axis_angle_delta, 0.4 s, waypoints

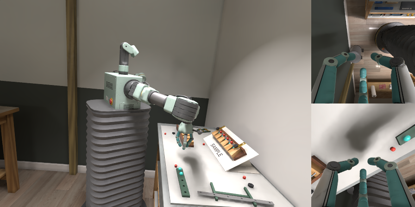R 285 -389 96, 0 1 -100, -99 13 0, 26, tips 0 -21 146, 18 11 147, -18 10 147. L 354 384 198, 0 0 -100, 0 -100 0, 44, tips 0 30 147, 25 -15 146, -26 -15 147. Base. Camera -385 -1098 547, 52 83 -21, 86 -51 9

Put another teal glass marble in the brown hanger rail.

right position: -12.3 -14.1 -1.5; rotation: -0.15 0.03 0.99 1.2; gripper: 2.6; thumb: 0.0 0.0 0.0; index: 0.0 0.0 0.0; middle: 0.0 0.0 0.0
left position: 0.0 0.0 0.0; rotation: 0.25 -0.91 -0.34 0.1; gripper: 4.4; thumb: 0.0 0.0 -0.1; index: 0.0 0.0 0.0; middle: 0.0 0.0 0.0
base: 0.0 0.0 0.0
